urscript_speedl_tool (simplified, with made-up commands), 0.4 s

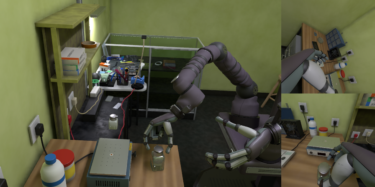R 91 630 765, -12 85 -51, -98 0 21, 40, tips 15 1 140, 15 77 140, 7 36 70, -9 34 61, -23 34 55. L 238 438 592, -89 14 43, 35 -39 85, 114, tips 15 24 137, 21 -109 141, 4 -109 141, -13 -110 136, -28 -111 118. Camera 1502, 2 46 89, 100 -4 0

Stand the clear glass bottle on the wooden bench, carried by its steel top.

right: speedl(in_tool([-0.035, 0.000, -0.114, 0.00, 0.00, 0.00]), a=5)
right: rq_move(136)
right: set_thumb([-0.003, 0.008, 0.003])
right: set_index([0.000, 0.000, 0.000])
right: set_middle([0.000, -0.003, 0.017])
right: set_ring([0.000, -0.003, 0.012])
right: set_little([0.000, -0.005, 0.011])
left: speedl(in_tool([0.000, 0.000, 0.000, 0.00, 0.00, 0.00]), a=5)
left: rq_move(0)
left: set_thumb([0.000, 0.000, 0.000])
left: set_index([0.000, 0.000, 0.000])
left: set_middle([0.000, 0.000, 0.000])
left: set_ring([0.000, 0.000, 0.000])
left: set_little([0.000, 0.000, 0.000])
